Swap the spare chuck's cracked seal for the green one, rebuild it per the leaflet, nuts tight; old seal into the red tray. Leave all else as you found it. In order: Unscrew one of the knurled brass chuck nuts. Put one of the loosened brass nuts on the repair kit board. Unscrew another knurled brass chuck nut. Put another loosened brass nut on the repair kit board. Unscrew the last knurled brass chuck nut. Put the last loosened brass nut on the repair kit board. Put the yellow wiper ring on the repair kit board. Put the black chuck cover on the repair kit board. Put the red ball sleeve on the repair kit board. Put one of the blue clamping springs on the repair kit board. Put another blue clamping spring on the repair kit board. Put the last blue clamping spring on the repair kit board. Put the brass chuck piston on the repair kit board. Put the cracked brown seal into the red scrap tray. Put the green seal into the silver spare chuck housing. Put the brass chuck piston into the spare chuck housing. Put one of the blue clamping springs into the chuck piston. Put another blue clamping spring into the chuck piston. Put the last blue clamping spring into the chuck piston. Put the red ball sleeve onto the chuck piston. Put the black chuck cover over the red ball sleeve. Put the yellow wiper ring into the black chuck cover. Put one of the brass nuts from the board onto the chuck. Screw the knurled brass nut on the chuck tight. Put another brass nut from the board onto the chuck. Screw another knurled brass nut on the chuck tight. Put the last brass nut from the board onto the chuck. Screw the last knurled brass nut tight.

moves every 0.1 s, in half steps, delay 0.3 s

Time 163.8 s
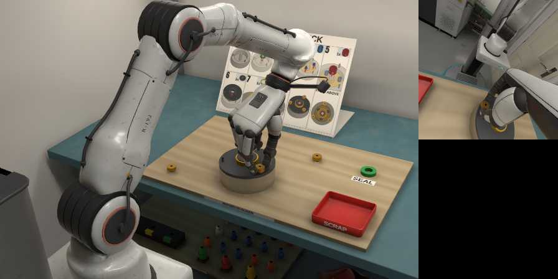C529 R522670524500600501424501435007t522546676i522587677m509562591r486558581l469558574e480567477

R497498496498430499500m500501499r499502499
R497498496498432499500
R497498496498430499500
R497498496498430499500
R499498497498430499500
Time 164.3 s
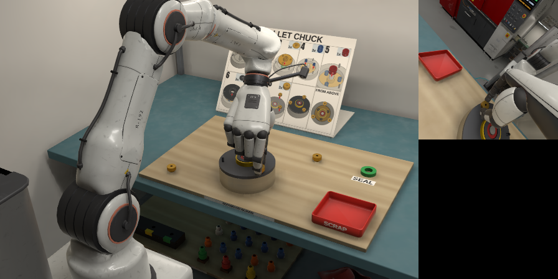C529 R522670524500600501480501402008t522546676i522587677m510564589r486560580l469559572e472565478

R499500497499432497500
R497498496501430498500
R498498495501432498500
R500498496501430498500
R500498496500430500500
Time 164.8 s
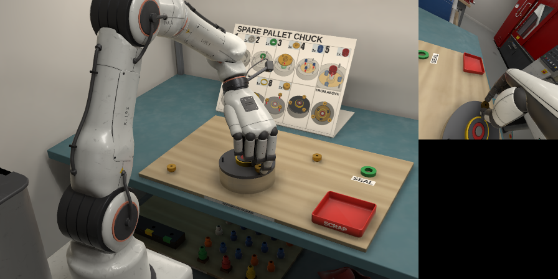C529 R522670524500600500544500410008t522546676i522587677m510564589r485561579l469559572e461558471

R500498496500430500500
R500498496501430498500
R500500496501432498500
R500500496501432498500
R500498496503434499500
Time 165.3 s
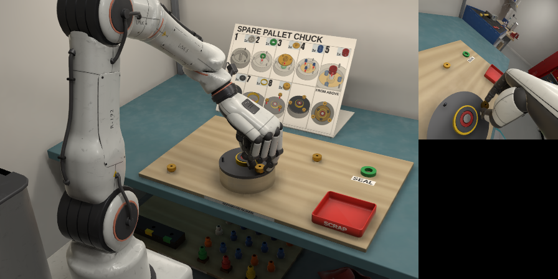C529 R522669523499600500590501456008t522546676i522587677m510564589r485561579l469559572e452551456

R500498496503444499500
R500500496503454499500
R499500497503468499500
R499498497503480499500
hold
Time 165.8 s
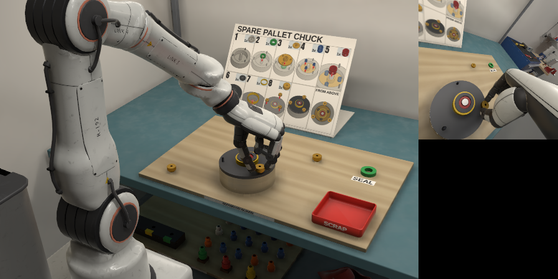C529 R523669523500600499599500513008t522546676i522587677m510564589r485561579l469559572e445549441

Rt498507498
R501500498500500500500
hold
hold
Rt498505499i500495499
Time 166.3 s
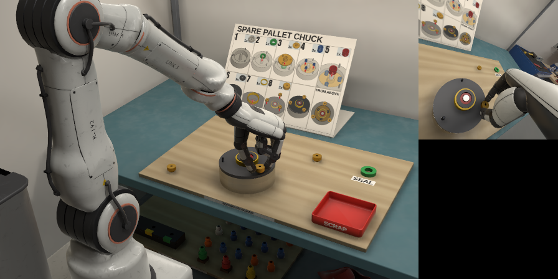C529 R523669523500600500597500526008t522546676i522587677m510564589r485561579l469559572e443549438

Rt499502500i500498500
Rt500499500i500501500
Rt500499500i500501500
Rt500498500i500502500
Rt500498500i500502500
Rt500493500i500506500m500499502r500499502l500499502
Rm500500503
Rt500495500i500505500m499499507r500497508l501497507
Ri499502500m499500508r500498506l501499504
R499496497i499501500m500498510l502497505
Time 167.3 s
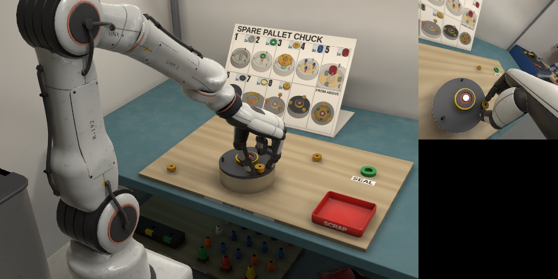C529 R523670523500600500597500526017t522540677i522593678m510564590r485560581l468558573e443549438

R499488497500512500500t500499500m500499508r500500503l501498504
R498482499500528500500m500498505r500500503l501498504
R499484502500550500500m500500503r500500503
R500490500500570500500m500500502r500500503l501501502
R499496502500584500500r500500503
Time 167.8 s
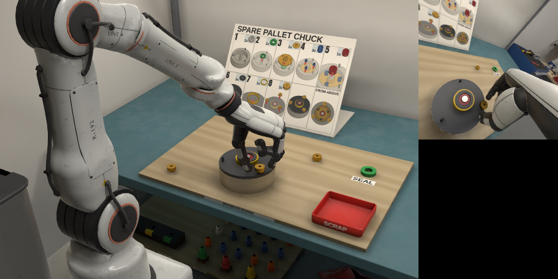C529 R523668523500600500598500520021t522537676i521597678m509562603r486558589l470554581e443549437

R499500502499596502500l500501502
R497500501497604501500r500499502
R497502501496608503500
R499502502498612504500
R499502502499612502500
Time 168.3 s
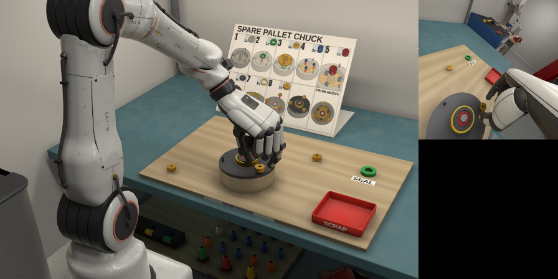C529 R522666523501600502585500448021t522537676i521597678m509561605r486558593l470555584e450550451

R499502502499612502500
R500502500500610504500
R501502498500612504500
R501502498501610503500
R503500499502610501500
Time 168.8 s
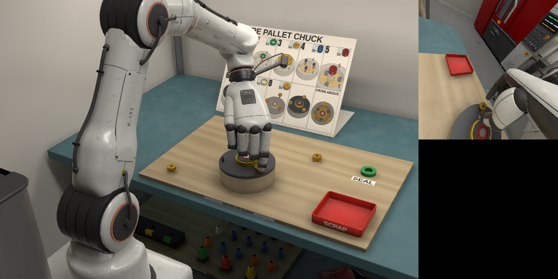C529 R522666524502600501498501400021t522537676i521597678m509561605r486557594l469555585e465560474

R503498499502608501500t500501500
R501498498504600502500t500507500i500494500
R501500498504584502500t500511500i501489500
R501506498504562502500t500503499i501497499r500500499l501500499
R502514496505542503500t500499500i499500500r500501500l501500500
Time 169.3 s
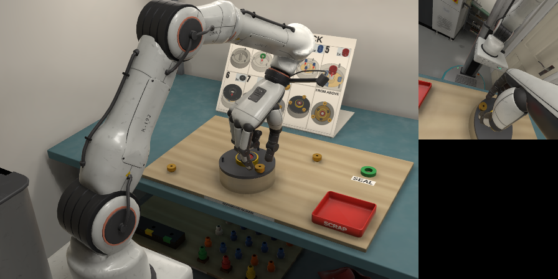C529 R522666524501600499413500450020t522537676i521596678m509561605r486557594l469555585e480567477

R500516496504522500500t500502500i500497500
R500510496504508500500t500502500i500498500r500500499
Rt500499500i499500500r500499500
Rt500501500i500499500
R498500499500494500500t500505499i500495499m500500499r500500499l500500499
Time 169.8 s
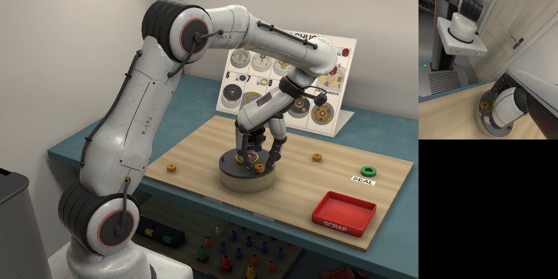C529 R523669524500600499400500491010t522544676i522589678m509561605r486557594l470555585e483566471

R497500501498486499500t500509498i501491498m500499495r500500496l501500496
R497500501499476497500
R498500499501464498500m500500495r500500496l501501496
R498498499500450500500t500507498m500500495r500500496l501501496
R498498499498438499500r500501496
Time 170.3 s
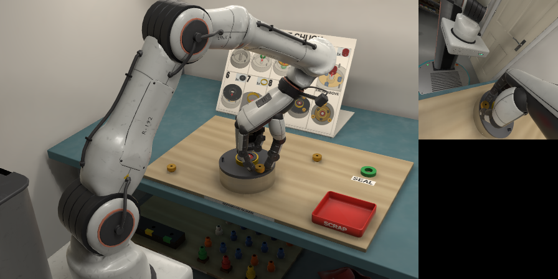C529 R523670524500600500401500484007t522546676i522587678m509561602r486557591l470555582e483566471

R496498498498434499500m500500496r500501496l500501497
R496498498498430499500m500500496r500501496l500501497
R499498497498430499500
R499498497498432499500m500500496r500501496l500501497
R499498497498430499500
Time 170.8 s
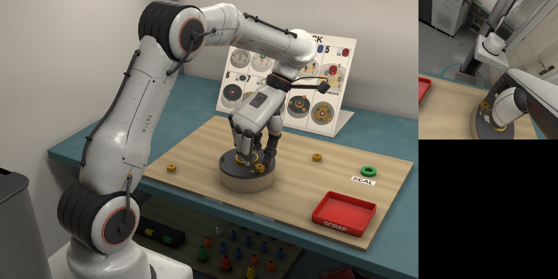C529 R522670524500600501422501437007t522546676i522587678m510561595r486557585l470557577e480567477

R498498499496428498500m500501497r499502498l500501498
R499498497496430498500
R499498497498432499500t499507498m499502499r499502499l500501499
R499498497499430497500
R497498496499430497500i501493498m500501499r500502499
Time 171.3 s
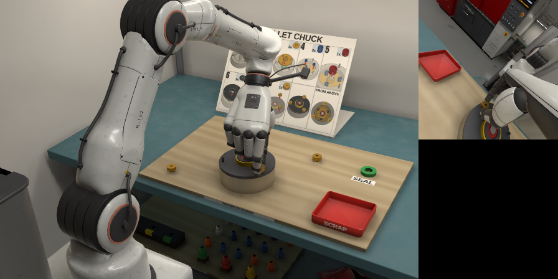C529 R522670524500600501478500403007t523546676i522587678m510562590r486559581l469559573e472565479

R497498496500430500500
R500498496500432500500
R500498496501432498500
R500498496501430498500
R500496496501432498500
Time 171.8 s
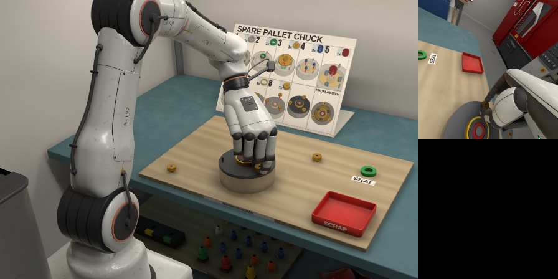C529 R522670524499600500542500409008t522546676i522587678m510564589r486561580l469559572e462558472

R499498497501432498500
R500498496501432498500
R500498496501432498500
R500498496503432499500
R500498496503434499500
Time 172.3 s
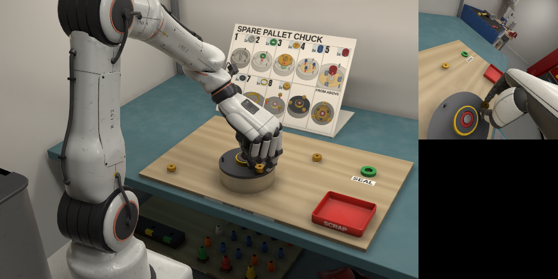C529 R522670523500600500589500454008t522546676i522587677m510564589r486561580l469559572e453552457

R500498496503442499500
R499498497503452499500
R501498498503468499500
R501498498500480500500
R501498498500488500500
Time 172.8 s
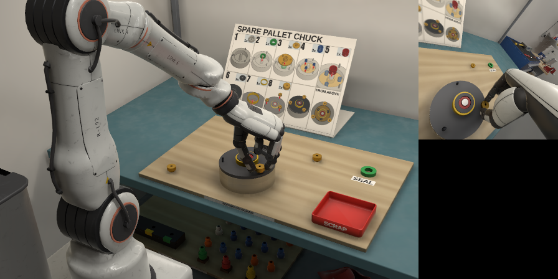C529 R523670523500600500599500512008t522546676i522587678m510564589r486561580l469559572e445549441

hold
hold
Rt499506499i501494499
R499498497t499502499i500498499
Rt500499500i500501500
